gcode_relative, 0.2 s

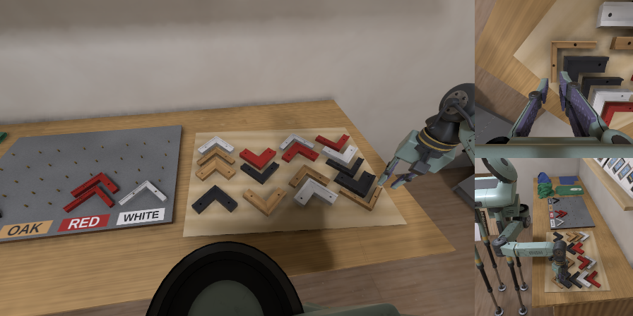R 460 -476 83, 0 0 -100, 76 65 0, 20. Base. Head -8 50. Camera 232 -11 524, 64 -9 -77, -14 -99 0

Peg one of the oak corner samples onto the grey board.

G91 G1 X0.0 Y-0.5 Z-8.8
M100 (base) 0.1 -0.3 0.0
